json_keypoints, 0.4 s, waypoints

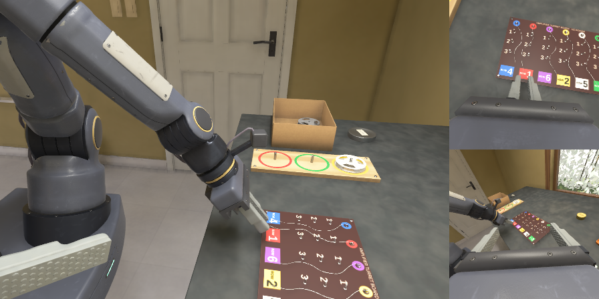R 366 -192 246, 57 76 -30, 77 -62 -13, 110. L 452 126 41, 58 1 -81, 2 -100 0, 14. Camera 423 -282 407, -9 88 -47, 100 10 0
{"right": {"points": [297.5, -283.9, 282.5, 315.8, -151.6, 254.5, 415.9, -232.8, 238.1]}, "left": {"points": [382.0, 124.2, 138.4, 452.1, 108.6, 40.8, 451.3, 142.6, 40.7]}}

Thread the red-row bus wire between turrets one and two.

{"right": {"points": [297.5, -284.1, 282.8, 315.8, -151.8, 254.6, 416.0, -233.1, 238.4]}, "left": {"points": [360.6, 141.3, 204.3, 431.0, 125.1, 107.0, 430.5, 159.1, 106.9]}}
